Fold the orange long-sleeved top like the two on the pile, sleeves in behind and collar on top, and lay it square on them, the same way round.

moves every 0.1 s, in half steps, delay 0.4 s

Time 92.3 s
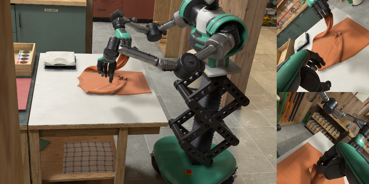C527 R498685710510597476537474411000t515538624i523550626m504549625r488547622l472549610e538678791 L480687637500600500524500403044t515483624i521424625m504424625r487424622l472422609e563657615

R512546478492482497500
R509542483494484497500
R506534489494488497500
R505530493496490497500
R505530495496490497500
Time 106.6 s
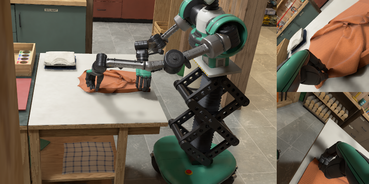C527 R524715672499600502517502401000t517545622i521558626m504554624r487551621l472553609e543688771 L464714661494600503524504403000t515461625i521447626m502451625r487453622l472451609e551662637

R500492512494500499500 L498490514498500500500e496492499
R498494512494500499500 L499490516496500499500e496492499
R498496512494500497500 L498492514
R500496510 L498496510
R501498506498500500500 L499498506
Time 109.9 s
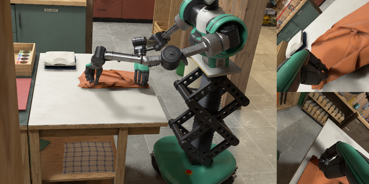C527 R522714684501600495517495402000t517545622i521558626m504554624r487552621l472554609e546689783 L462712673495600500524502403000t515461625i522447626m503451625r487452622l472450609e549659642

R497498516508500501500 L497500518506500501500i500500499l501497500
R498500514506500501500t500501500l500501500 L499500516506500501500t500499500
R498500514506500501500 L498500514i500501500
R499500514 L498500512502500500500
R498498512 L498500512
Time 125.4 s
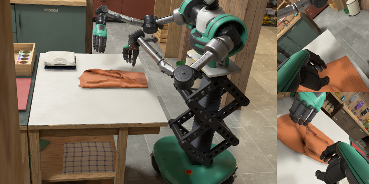C527 R463691738496600494511495401031t515524625i521570625m504570625r488570622l473572609e532667795 L508697712500600504517504402021t515471625i521435625m504435625r487434622l472432609e565677628

L506528523500500500500
L503524517
L503516509
hold
hold
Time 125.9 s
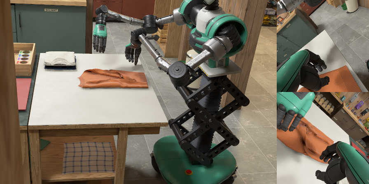C527 R463691738496600494511495401031t515524625i521570625m504570625r488570622l473572609e532667795 L511701724501600498517498402021t515471625i521435625m504435625r487434622l472432609e560677637

hold
R500500490t500498500i500502500m500501500r500502500l500502500 L500502500
R498504479498500500500 L500506500500502500500
R496508469496498499500i500501500 L500510498502504500500
R494512464496498501500 L502512498502504500500
R494514464496498501500 L502512498502504500500
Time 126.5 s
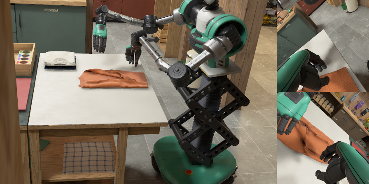C527 R463691738496600494511495401031t515524625i521570625m504570625r488570622l473572609e532667795 L512704726500600498517498402021t515471625i521435625m504435625r487434622l472432609e561678638

R496514465496498499500 L502512500500504500500
R496516469496498499500 L502512500502504500500
R497518471496498501500 L502512500502506500500
R497522473496498501500 L500512498
R498522475496496499500 L500512500502504500500
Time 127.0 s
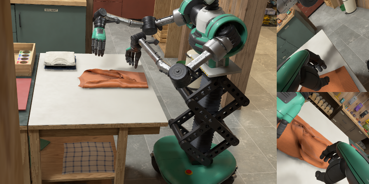C527 R462694729496600491512492401034t515522625i521572626m504571625r488572622l473574609e531668790 L512707726500600499514499401021t515471625i521435625m504435625r487434622l472432609e562679638

R498522479496496499500 L500512500502504500500
R497522481496498499500 L500512498502504500500
R497526483496500499500 L502512500500504500500
R497530483 L502514500500504500500
R499532486 L500512500
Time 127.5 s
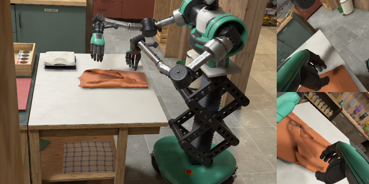C527 R461699722497599488515488402034t515522625i521571625m504571625r488572622l473574609e530669785 L512710726500600501510501401021t515471625i521435625m504435625r487434622l472432609e563680638

R498534489 L500512498
R499532494 L500510500
R500530498 L500510500
R500522500 L500508500
R500516500 L502506500
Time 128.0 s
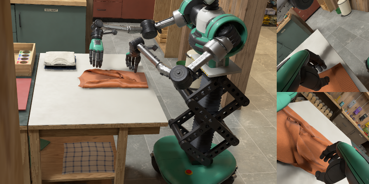C527 R460707718497599485515486402034t515522625i521571626m504571625r488572622l473574609e530671781 L512714726500600501507501400021t515471625i521435625m504435625r487434622l472432609e564681638

R500508500
hold
L500502500
hold
Rt500504500i500497500m500497500r500496500l500498500 Lt501496500i500503500m500503500r500504500l500503500
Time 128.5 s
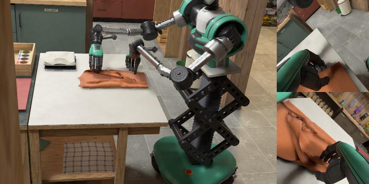C527 R460713717497599486515486402034t515522625i521571625m504571625r488572622l473574609e530672779 L512716726500600501507501400021t515471625i521435625m504435625r487434622l472432609e564682638

R501500496t500506500i500495500m500495500r500494500l500495500 L500502498t501494500i500505500m500505500r500506500l500505500
R501500494502500500500t500506500i500494500m500495500r500494500 L501502496i500505500m500505500r500506500l500505500
R501500494504498501500t500505500i500494500m500495500r500494500l500495500 L501502494t500494500i500505500m500505500r500506500l500505500
R501500494t500505500i500494500m500495500r500494500l500495500 L501502494t500495500i500505500m500505500r500506500l500505500
R501500494504500501500t500505500i500494500m500495500r500494500l500495500 L501502494t500495500i500506500m500505500r500506500l500505500
R501500494t500505500i500494500m500495500r500494500l500494500 L501502494t500494500i500506500m500506500r500506500l500505500
R501498494504500501500t500505500i500494500m500495500r500494500l500494500 L501502494t500494500i500506500m500506500r500506499l500505500
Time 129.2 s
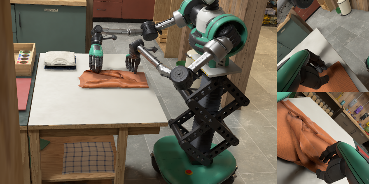C527 R460713717497599486515487402024t515527625i521567626m504567625r488566622l472570609e531672779 L512716725500600501507501400012t515467625i521440626m504439625r487440622l472437609e564682638

R501500494t500505500i500494500m500495500r500494499l500494500 Lt500493500i500507499m500506500r500506499l500505500
R501500494504500501500t500506500i500493500m500495500r500494499l500494500 L501504496t500493499i500507498m500506499l501505500
R501500494t500506500i500493500m500495500r500494500l500494500 Lt501491497i499507498m500504498l501505500
R501500494504500501500t500506500i500492498m500495500l500494500 Lt503476491i498512495m501509496
R501500494t500508499m500494500r500496500l501494500 Lt505464484i497517492m501512494
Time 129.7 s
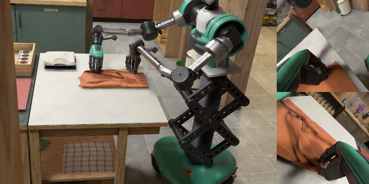C527 R460713715497599489516490402008t515535625i521558626m504559625r487557622l472561609e530672778 L512716724500600501507501400000t515460625i521447626m504447626r487449622l472445609e565682637

Rt500507499m500494499 Lt505462482i497519491m501513494
Rt501510497i499494498m500498499r500498500
Rt503524491i498487495m500495497 L498504500500500500500
Rt504535484i497481492m501492495
Rt505538481i497480490m501490494
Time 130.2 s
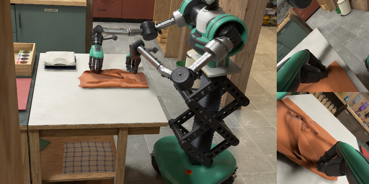C527 R461713714496600492516493401000t514539626i522552626m504552626r487549622l472552610e530672777 L512716723500600501507502400000t513457625i521452625m504449627r487453621l473451609e565682637

Rt505537482
hold
hold
Ri497479490 Li497516492
hold
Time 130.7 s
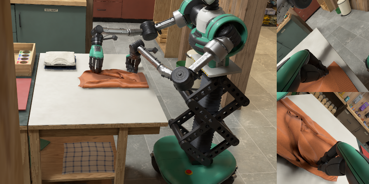C527 R461713714496600492516493401000t515541626i522550626m505551626r487547622l473549610e530672777 L512716723500600502507502400000t512451624i522454624m503451626r487453621l473451609e565682637

R500498500 L500500498
R500494498502500500500 L500496498
R501490496 L500490498m502511494
R501486494502500500500 L501486496
R501484492502500500500 L501486496
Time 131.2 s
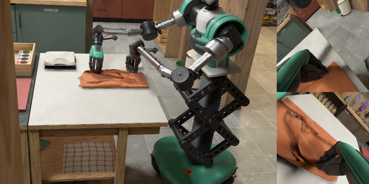C527 R461713714496600492516493401000t515542625i522552626m505551626r487547622l473549610e530672777 L512716723500600502507502400000t512449623i521454624m503451626r487453621l473451609e565682637

R502486490504500501500 L501486494502498500500
R502488488 L501486494
R502490486504500501500 L501488492502496500500
R503492484504500501500 L502488490502496498500
R503494484504500501500 L502488488504496499500
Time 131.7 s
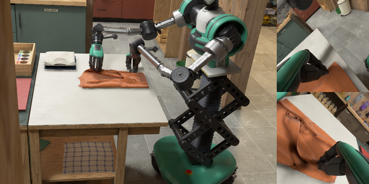C527 R461711713496600494516494401000t515542625i522552626m505551626r487547622l473549610e529671776 L512714723500600501507502400000t514450623i522453625m507450627r487453621l473451609e565682636

R503494484504500501500 L502490486504496501500
R502494486504500501500 L502494488502496500500t501505501i499498500m497500498r500496500l500498500
R502496490 L501494492t501507501i499497501l500496500
Lt501507501i500497501m497500499
Lt502501499i500501500m499502499
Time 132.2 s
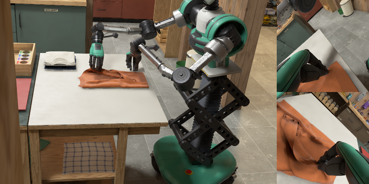C527 R461709709496600497516498401000t515542625i522552626m505551626r487547622l473549610e528670774 L513711720500600504510504401000t514450623i522453625m507450627r487453621l473451609e566682633

Lt501503500i501499501m500501500
Lt501507501i501496501m500499500
Lt500506501i502496502
hold
R502500498 Lt500504501i503495502m499498501l500499500
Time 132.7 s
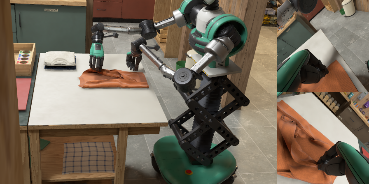C527 R462708707495600499516500401000t515542625i522552626m505551626r487547622l473549610e528669773 L513710719500600505512505401000t512451622i522453625m503449626r487449621l473448609e567682632

R501498494502500500500 L499500504t499510501i502491503m498493502r500495501l499495500
R502496488 L499498506t499520502i503483504m498486502r500489501l498488501
R503496482502500502500 L499496508t499523502i501481502m499483502r501486500l500486500
R504498480502500500500 L498496510t500516501i499486500m500487500r501491499
R504498478504500501500 L498498512498500500500t501507500i499494498r500495499l501493499
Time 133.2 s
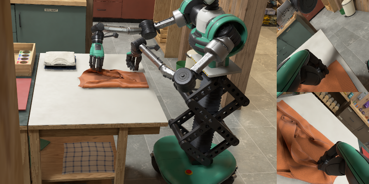C527 R462708707495600499516500401000t515542625i522552626m505551626r487547622l473549610e528669773 L513710719500600505512505401000t513452621i523453624m503449625r487449621l473447609e567682632

R504496478 L498498510i499497498m501498499r500495500
R502498478 L498496510t502500501i498499499m502501499
R502498478502500500500 L498496510
R504500478504500501500 L498496510498500500500m501501499
R504500478 L498498510t501499500
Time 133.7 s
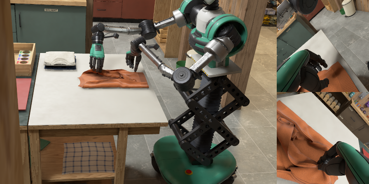C527 R462708703495600501516502401000t515542625i522552626m505551626r487547622l473549610e527668770 L512709721500600504512504401030t512476623i524432627m501430627r488435621l472432609e566681634

R504502480502500500500 L498496512
R504504480502500500500 L496496509498500502500t501499500i499501499m501501499
R502504480 L496496509
R502504480502500502500 L498496510
R503504484 L499498508
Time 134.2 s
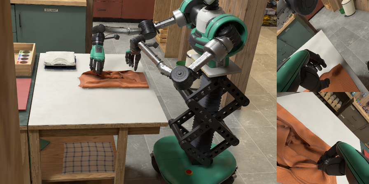C527 R463708698494600504516504401000t515542625i522552626m505551626r487547622l473549610e527667766 L512708723500600503512503401030t514476624i522431626m503431626r488431621l472429609e564681636

R502504490502500500500 L499498504
hold
hold
R502500500
hold
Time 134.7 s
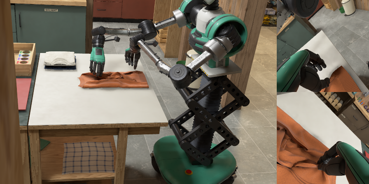C527 R464709693493600505516506401000t515542625i522552626m505551626r487547622l473549610e527666762 L511708726500600502512502401028t515475624i521432625m504432625r488431621l472429609e562680638

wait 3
L505500505492500499500
L511502506486500498500
L515502509482498499500
L515504507480498498500
L513504506478498498500
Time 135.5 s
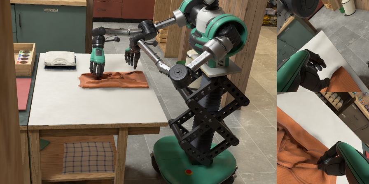C527 R464709692494600506516507401000t515542625i522552626m505551626r487547622l473549610e527666761 L511708726499600502512502401028t515475624i521432625m504432625r488431621l472429609e562680638

L509506506478500496500
L505510505478500496500
L503514505480500498500
L504520501486498499500e490490510
L503522494
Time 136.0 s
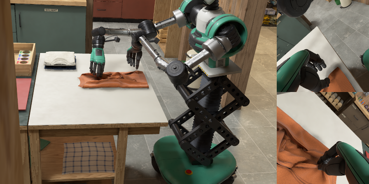C527 R464709692494600506516507401000t515542625i522552626m505551626r487547622l473549610e527666761 L514709727502599484513484402028t515475624i521432625m504432625r488431621l472429609e557676644

L502518490
L502510488
L503502484
L506500481
L504498478
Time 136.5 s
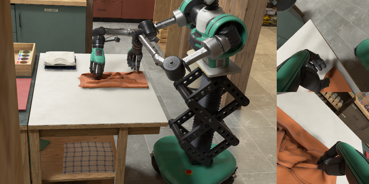C527 R464709692494600506516507401000t515542625i522552626m505551626r487547622l473549610e527666761 L515713727504596473514472405028t515475624i521432625m504432625r488431621l472429609e555674646

L504498478
L502494478
L504490478
L504486478
L504486478
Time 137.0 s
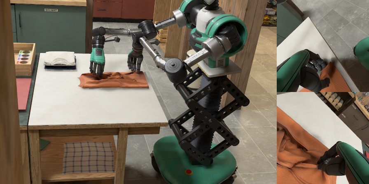C527 R464709692494600506516507401000t515542625i522552626m505551626r487547622l473549610e527666761 L516714723504596473514473405028t515475624i521432625m504432625r488431621l472429609e557675642

L504486480
L504488480
L504490478
L505494474
L505498472
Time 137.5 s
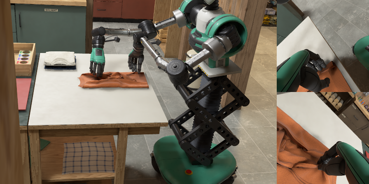C527 R464709692494600506516507401000t515542625i522552626m505551626r487547622l473549610e527666761 L517712717503596473514473405028t515475624i521432625m504432625r488431621l472429609e559675637

L505502474
L505506474
L504508476
L504508478
L504506480
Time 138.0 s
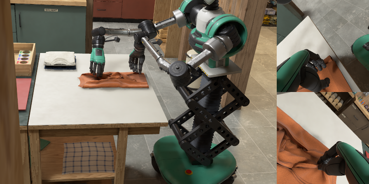C527 R464709692494600506516507401000t515542625i522552626m505551626r487547622l473549610e527666761 L518710711503596473514473405028t515475624i521432625m504432625r488431621l472429609e561675632

L502504486
hold
hold
hold
R500500500502500500500 L498494502502500500500
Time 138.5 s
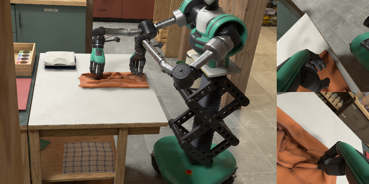C527 R464709692494600506516507401000t515542625i522552626m505551626r487547622l473549610e527666761 L519711705504596473514473405028t515475624i521432625m504432625r488431621l472429609e564675628

L496488501506500501500
L493486503510500500500
R502500500502500500500 L495486505512500500500
L492490511512500502500
R500502500502500500500 L491494515508500501500
R500502500502500500500 L487498524504500501500
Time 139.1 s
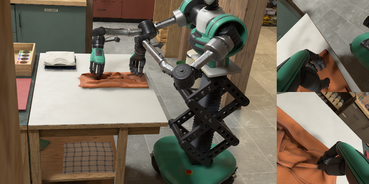C527 R464709692494600506516507402000t515542625i522552626m505551626r487547622l473549610e527666761 L518711704503597475514474404028t515475624i521432625m504432625r488431621l472429609e564675627

R500502500502500500500 L484498530
R500500502502500500500 L486500532
R500500502502500500500 L487502528
R502500500504500501500 L490508521
L494514513
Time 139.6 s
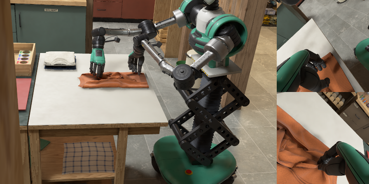C527 R464710692493599508516509402000t515542625i522552626m505552626r487547622l473549610e526666761 L516709708503598482514482403028t515475624i521432625m504432625r488431621l472429609e564676628

R500502500 L497518508
R500502500502500500500 L497518504
L500514500
R502500500504500501500 L501508494
L502502490
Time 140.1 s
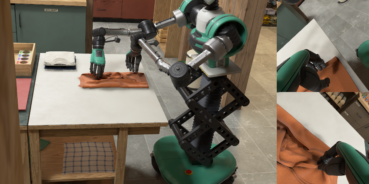C527 R464710693493599510516511402000t515542625i522552626m505552626r487547622l473549610e526665760 L513710714503598482514482403028t515475624i521432625m504432625r488431621l472429609e561676634

R500500500 L502500486
R500502500502500500500 L503500484
L503500484
R502502500502500500500 L503498484
R500500502502500500500 L503498482
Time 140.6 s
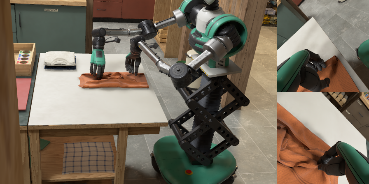C527 R464711693493599513516514402000t515542625i522552626m505552626r487547622l473549610e526665760 L512713714502598482514482403028t515475624i521432625m504432625r488431621l472429609e562677634

R500500502504500501500 L503498482
R500500500 L503500484
R502502500 L503500484
L502500486
R500500500502502500500 L504500489
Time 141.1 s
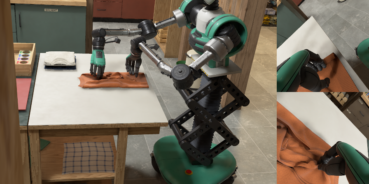C527 R464711693493599514516515402000t515542625i522552626m505552626r487547622l473549610e526665759 L513713709502598482514482403028t515475624i521432625m504432625r488431621l472429609e564677630

R500500500 L503500492
hold
hold
hold
hold
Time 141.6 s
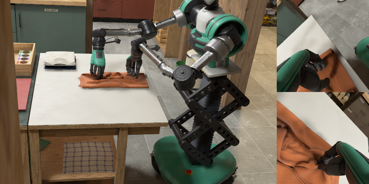C527 R464712693493598516515517403000t515542625i522552626m505552626r487547622l473549610e526665759 L514713706502598482514482403028t515475624i521432625m504432625r488431621l472429609e565677627

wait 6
R500498498t504534483i497479491m500490495 L500492502496500499500t500498500i500502500m500502500r500503500l500503500
Rt503520491i498490496m499498498r499507501l499505500 L497486504492500499500t500492500i500508500m500508500r500508500l500509500
R501496496t501495498i499510501m499511500r499518501l498518501 L496484509488500498500t500497500i500502500m500500501r500505500l500505500
Rt501482500i500520500m500516500r500524500l499521501 L495484515488500500500t501488497i499506498m500502499r500505500l500504500
R503496496t501476500i500519499m501520500l501519499 L494486519486500499500t500498500i500503500m500503500r500503500l500503500
R503496496t500482500i500514499r501510499 L492490521486500498500t500499501r500505500l500504500
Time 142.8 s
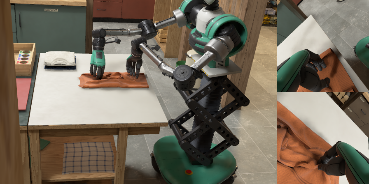C527 R464712693493598516515517403000t514542625i522551626m504552626r487547622l473550610e526665759 L514713705503598481514480403025t515473624i521433625m504433625r488433621l472431609e565677627

Rt500493499i500505499m500506499l501505499 L491496527t500501502i500501501m500504501
R501498496t500499500m500501500 L488498532t500497500i500503500m500504500
R501498496 L488500534t501490497i500506499m500503499
R501494496 L488502534t500498500i500501500m500502500
R500484498 L491508527t500495498i500502499m500501499
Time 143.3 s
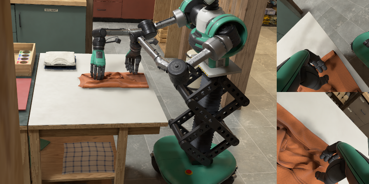C527 R464711692493598516515517403038t515520624i521573625m504573625r487573622l472575609e526664758 L512709710505595470513469406012t515467624i521440625m504440625r488442621l472440609e558673636

R500472498e493486507 L493516515t501489496i499505498m500504499
R500462500e492482509 L497520506t500503501i500499500m500500501
R500460502 L499522504i500497501m500499501
R499466504496506499500 L500514502
R495472505492512499500 L502506498
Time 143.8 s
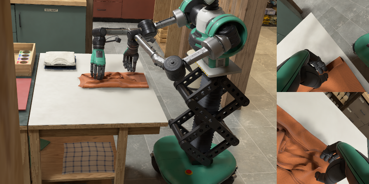C527 R465709691493598516515517403038t515520625i521573625m504573625r487574622l473575609e526664758 L509711717505595469513469406001t515460623i521444624m504443624r488442621l472440609e555672642

R492478509491516496500 L501500494
R490478510491516496500 L502500490
R485482516492516499500 L502500486
R482482519492514499500 L503500484
R480486523491514496500 L503500484
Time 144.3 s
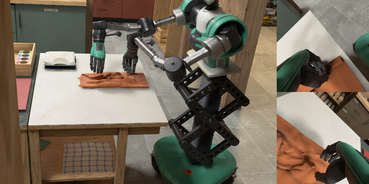C527 R464700692494599513510514401038t515520625i521573625m504573625r487574622l473575609e525661761 L509714717504595470513469406006t515464624i521443625m504443625r488442621l472440609e556673643

R475486524491516496500 L502500486
R475492528492516497500 L502500486
R475492526492514499500 L502500486
R477496524494510499500 L502500488
R483498517496508499500 L502500490i500500501
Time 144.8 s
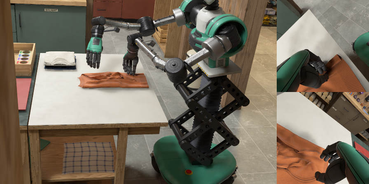C527 R460696696498600506496506400038t515520625i521573625m504573625r487574622l473575609e524662765 L510714714504595470513470406006t515464624i521442625m504443625r488442621l472440609e557674640

R490498508
R497500504498502500500 L501500496
R500498500
Li501500500
hold
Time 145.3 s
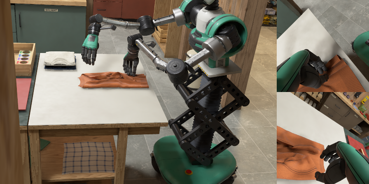C527 R454695702500600500486500401038t515520625i521573625m504573625r487574622l473575609e524661768 L510714711504595470513470406007t515464624i521442626m504443625r488442621l472440609e558674637

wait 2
R500500502500502500500 L501498504
R499500506500506500500 L501498506i500500499
R496500511500510498500 L499500508
R496498513498512498500 L499500508
R493498515498514498500 L498500510
